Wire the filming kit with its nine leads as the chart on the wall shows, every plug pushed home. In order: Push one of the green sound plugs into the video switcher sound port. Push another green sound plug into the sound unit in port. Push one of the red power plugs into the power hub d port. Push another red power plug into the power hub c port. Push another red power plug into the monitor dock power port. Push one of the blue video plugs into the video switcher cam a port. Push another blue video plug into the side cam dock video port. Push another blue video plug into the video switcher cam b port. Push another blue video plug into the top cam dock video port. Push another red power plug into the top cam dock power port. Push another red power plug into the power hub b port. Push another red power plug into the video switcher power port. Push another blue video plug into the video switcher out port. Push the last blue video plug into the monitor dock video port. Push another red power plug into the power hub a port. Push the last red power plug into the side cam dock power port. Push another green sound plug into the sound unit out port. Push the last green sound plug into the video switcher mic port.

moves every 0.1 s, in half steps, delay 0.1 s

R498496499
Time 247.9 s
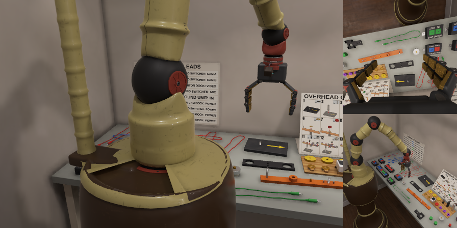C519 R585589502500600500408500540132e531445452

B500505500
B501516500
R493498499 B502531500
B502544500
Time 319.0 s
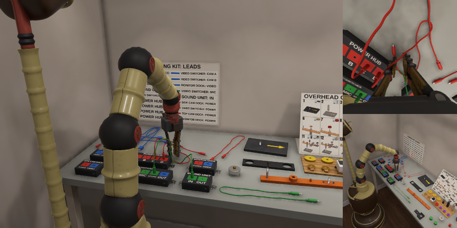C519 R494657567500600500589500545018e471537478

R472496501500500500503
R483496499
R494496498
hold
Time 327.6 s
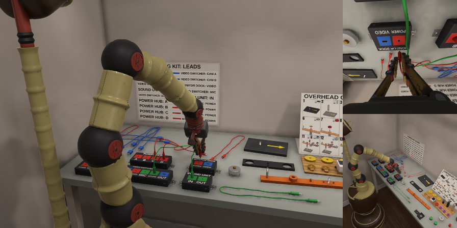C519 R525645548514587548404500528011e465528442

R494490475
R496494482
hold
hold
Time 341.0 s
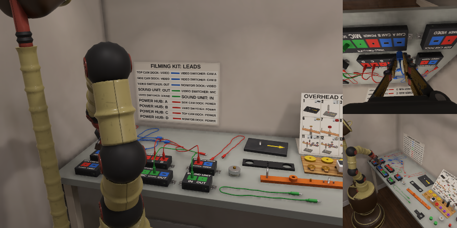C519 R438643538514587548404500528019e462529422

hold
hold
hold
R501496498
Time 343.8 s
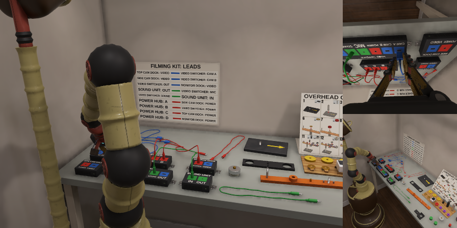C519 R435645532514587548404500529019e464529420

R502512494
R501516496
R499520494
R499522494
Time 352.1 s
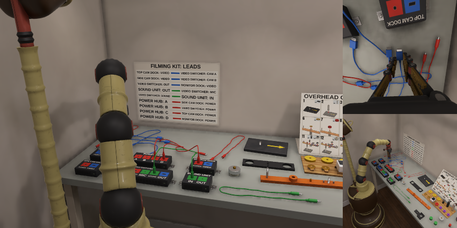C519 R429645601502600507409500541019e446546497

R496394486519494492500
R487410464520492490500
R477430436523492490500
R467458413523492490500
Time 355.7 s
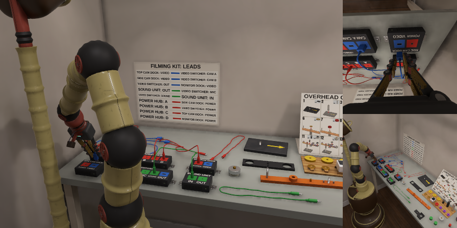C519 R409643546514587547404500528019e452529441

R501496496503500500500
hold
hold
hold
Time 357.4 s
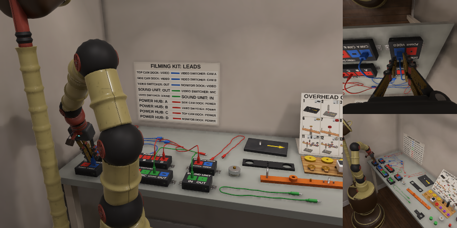C519 R407646541510593534404500529019e451528444

R500522497
R501524496
R499520494
R501518493
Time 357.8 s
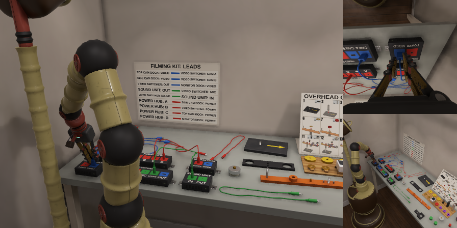C519 R407648541511593536404500529019e450528444

hold
hold
R501508496
R501498498496500502510
R501496498
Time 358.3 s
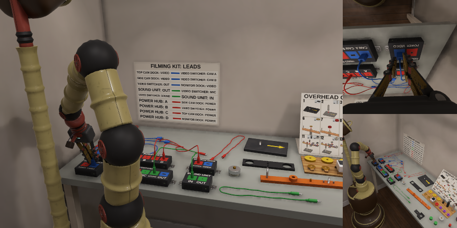C519 R407648541511593535404500529019e450528444

hold
hold
hold
hold
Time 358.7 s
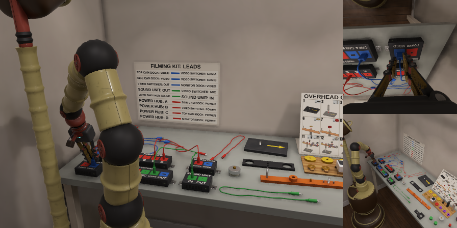C519 R407648541510593534404500528024e450528444

hold
hold
R501494493
R494484469492500504500
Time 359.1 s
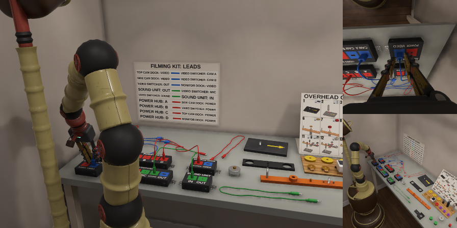C519 R407648541510593534404500529029e450528444

R486470446482500506500
R485442445474500507500
R488420460467500510500
R498408486463504512500
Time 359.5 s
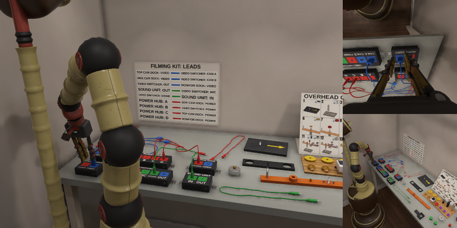C519 R405637531505598518404499529029e454526439

R510412510466506511500
R525438545477512507500
R540470572488516503500
R548490588494518501500
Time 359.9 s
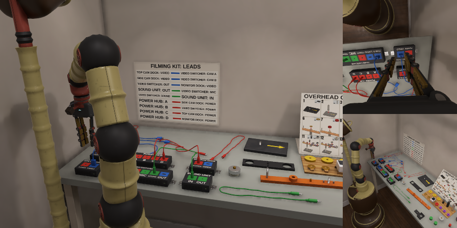C519 R408625537500600501406499534029e452525444

R548496591500518500500
R548496588501518498500
R549498587501518498500
R549498590501518498500
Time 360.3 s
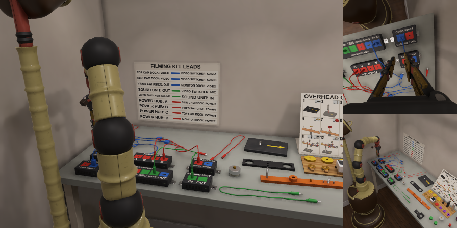C519 R417624556499600499411500546029e450528458

R548498591503518500500
R546496590503518500500
R548498588502518497500
R548500588502520497500
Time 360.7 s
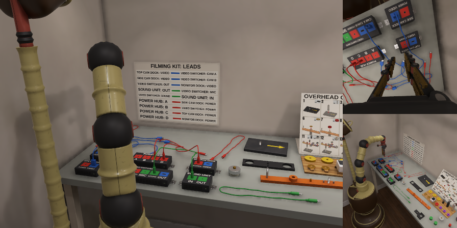C519 R427624576499600499418500557029e449532474

R546508587503518500500
R541524578503518500500
R535540563503518500500
R524542544503514500500
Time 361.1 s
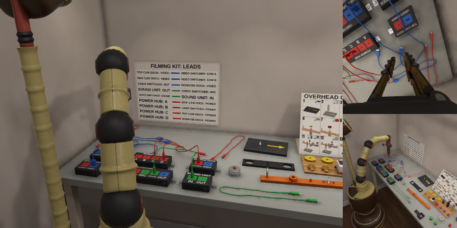C519 R436628593500600499427500568029e451540489

R516534525503508500500
R508516509503504500500
R502502501
R500496497
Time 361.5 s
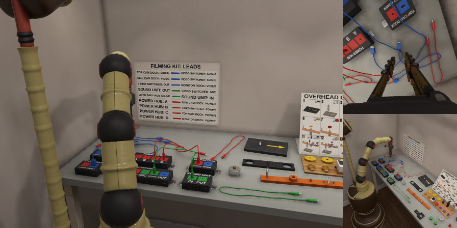C519 R439635599500600500431500572029e451544496

hold
R501498498500500500500
hold
R494506488500506500500
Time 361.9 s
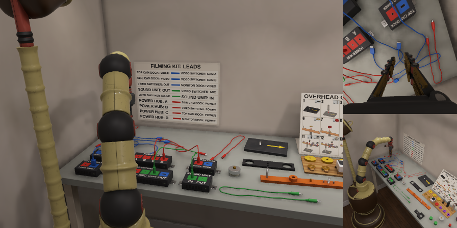C519 R439635599500600500431500572029e451544496

R478522473500514500500
R475544467500514500500
R483568479500508500500
R496580492500504500500
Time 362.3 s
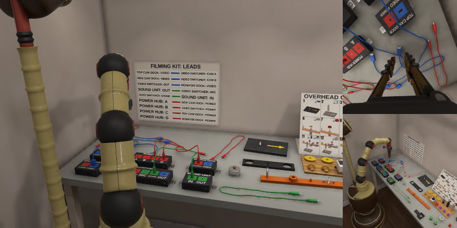C519 R435644594500600500437500577029e450544495

R501580496
R502564497
R501546496
R506526499
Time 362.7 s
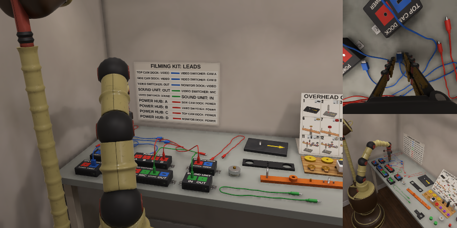C519 R435658595500600500437500578029e449548498

R516510505
R519500508
R512502504
hold
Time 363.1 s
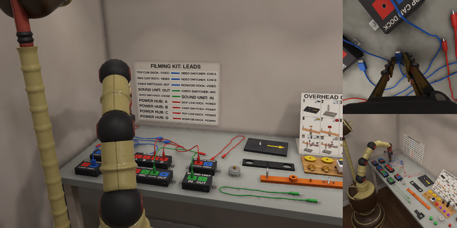C519 R437661596500600500437500578029e450549500

R501502498
hold
R501502498502500501490
R501502498502500501490
R502502497500500500484
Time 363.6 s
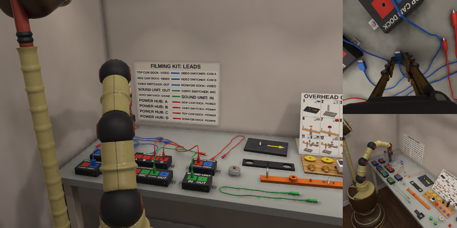C519 R437661596500600500438500578029e450549500

hold
R501500498
hold
hold
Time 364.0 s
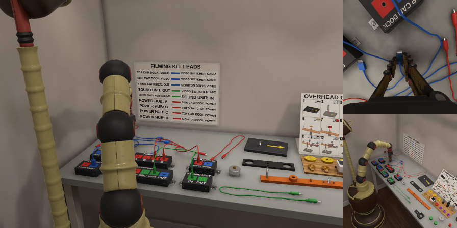C519 R437661596500600500438500578020e450550501

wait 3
R501498498502500501510
R501498498502500501506
hold
hold
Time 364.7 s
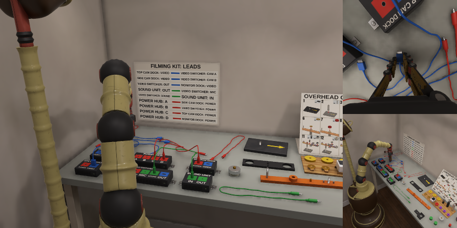C519 R437661596500600500438500578020e450549500

R501500496
hold
R504500498
R509500502
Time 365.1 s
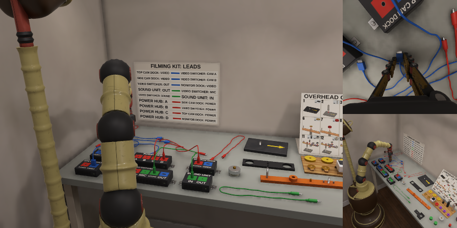C519 R437661596500600500438499578025e450549500

R510500503
R508500503
hold
R501500498
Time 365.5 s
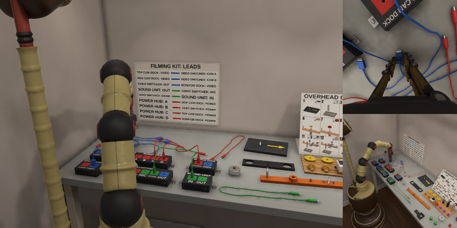C519 R438661597499600500438500578026e451550501

hold
R502500497500498500488
hold
hold
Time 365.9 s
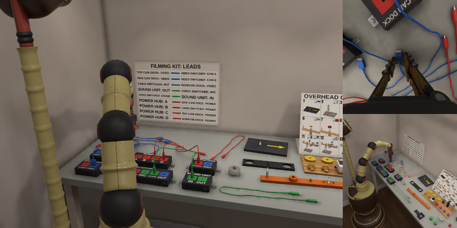C519 R439661597499600500437500578025e451550501

hold
hold
hold
R500500497501500498493
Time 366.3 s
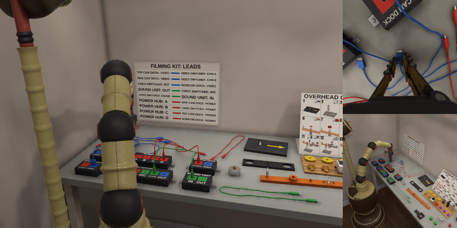C519 R439661597500600500437500578019e451550501

R500500497501500498504
hold
hold
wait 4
R498470499
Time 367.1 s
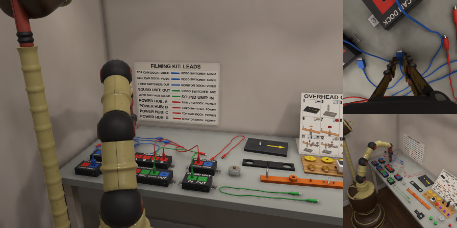C519 R439661597500600500437500578019e451550501

R498440499503496500500
R498408499507492495500
R499398494507486491500
R499392494509484489500
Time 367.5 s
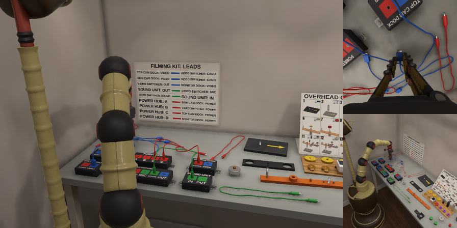C519 R438645597503600504433499574019e450544495

R500398490511482489500
R503410467513478487500
R504426440514478486500
R507454414514478488500
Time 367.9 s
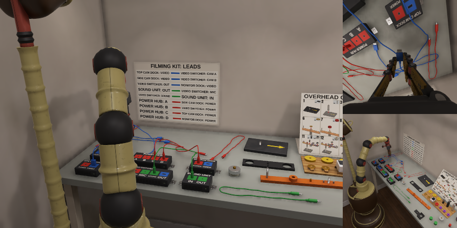C519 R439627590511598514423500563019e450535480

R510478401513480490500
R513494396512482491500
R510496396512482491500
R509498395512482491500
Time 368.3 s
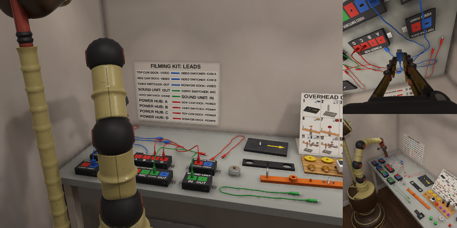C519 R441625569515595527414499551019e453527454

R512496395511482493500
R512496395511482493500
R510496396512484494500
R510498396512484494500
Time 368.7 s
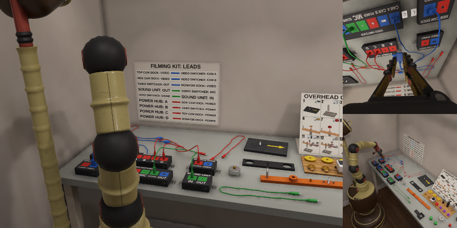C519 R443625550516592537409499541019e458526434

R511502399512482494500
R512524413511484496500
R512552436508488496500
R511576476504492498500
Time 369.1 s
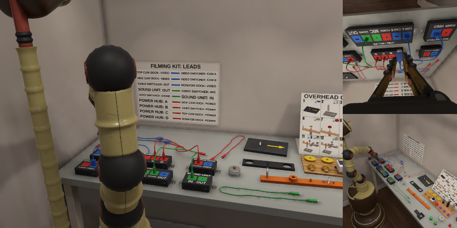C519 R445629531514587547405499530019e466529409

R510584516
R514576550
R519558566
R522532566
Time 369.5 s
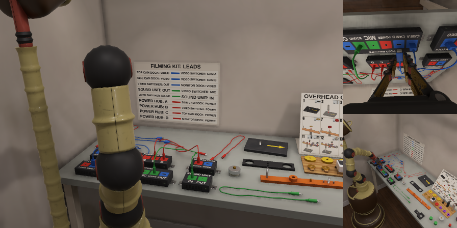C519 R448647538514587548404500527019e461529421

R519512556
R512512530
R503522505
R499518492
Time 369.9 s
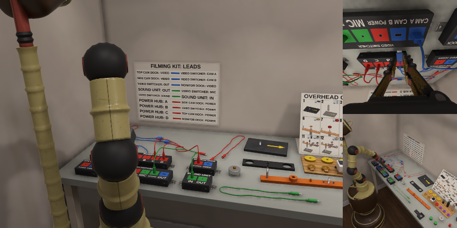C519 R451652546514587548404500528019e459530431

R497502488
R497490485
R497484485
R498484480
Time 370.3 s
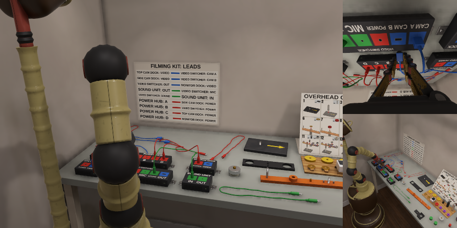C519 R450652545514586550404500528019e459530429

R497484478
R496486479
R496488479
R495490478
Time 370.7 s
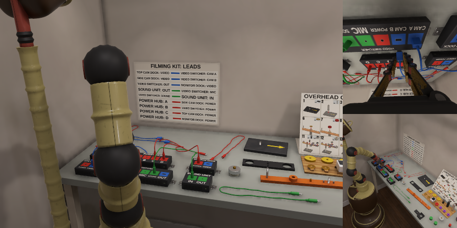C519 R449649542514585550404500528020e460530424

R496492479496500502490
R498488483
R499484489
R499478489
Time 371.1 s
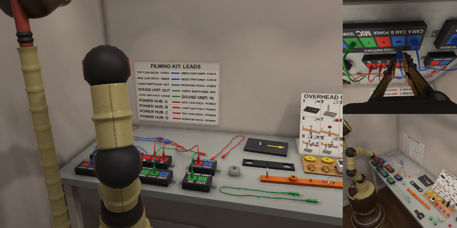C519 R449647540513586550404499527020e461530421

R498480480
R495484471
R494488475
R497494485
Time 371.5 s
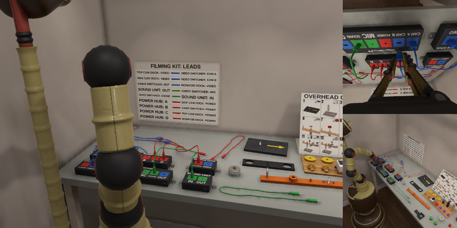C519 R448644535513586549404499528019e462530417

Re499488512
hold
hold
hold
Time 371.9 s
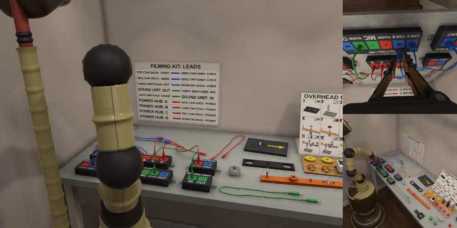C519 R447644535513587548404499528019e463529416

hold
hold
hold
Re498496509
hold
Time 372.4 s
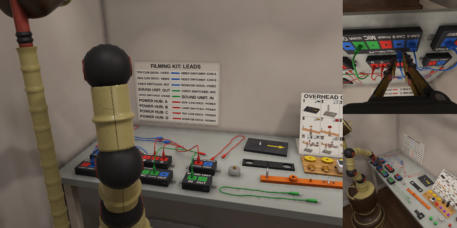C519 R447644535513587548404499528019e463529416

R499496492504500498500
R495498478511502496500
R492498465517502495500
R490498461519500495500e535522456
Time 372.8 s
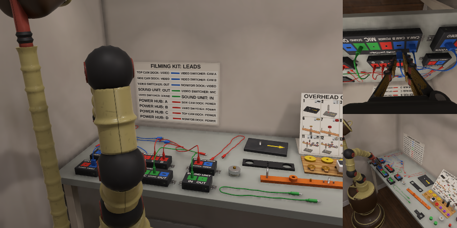C519 R446644531516583554404500529019e466531411

R491500470515500497500e528516471
R495504483
R500506497
R500504500
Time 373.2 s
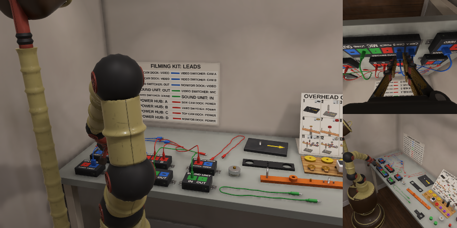C519 R445645527518578560404500529019e470533407

R501506498
R502510497
R501514496
R501520496
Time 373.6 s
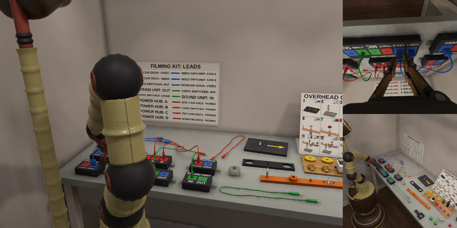C519 R445646528518577561404499529019e469534408

R501526496
R499532494
R499536494
R499536492
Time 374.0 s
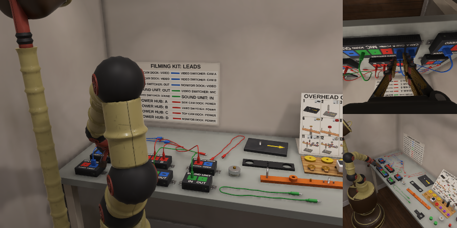C519 R445646527518576563404499529019e470535408

hold
hold
hold
hold
hold
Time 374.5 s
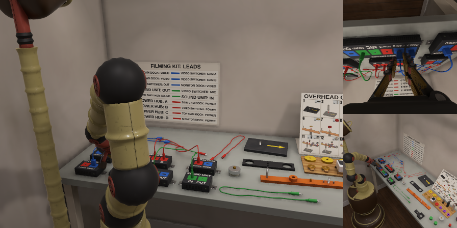C519 R445646527518575563404499529019e471535407

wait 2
R499514494
R500494497
R501482498
R503476500
